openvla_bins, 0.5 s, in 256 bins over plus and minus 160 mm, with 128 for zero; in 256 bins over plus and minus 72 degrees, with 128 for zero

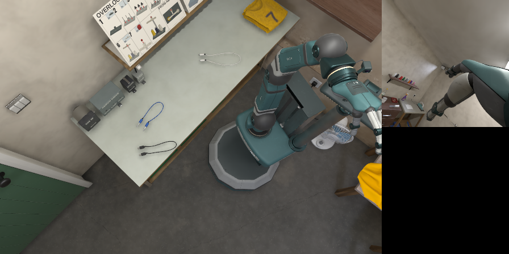R 405 27 650, 21 94 26, 0 27 -96, 96, tips 15 -12 123, 21 106 124, 4 106 125. Base. Camera 1583, -2 -31 -95

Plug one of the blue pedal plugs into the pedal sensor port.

128 128 128 128 128 128 255 128 128 128 128 128 128 128 128 128 230 138 150
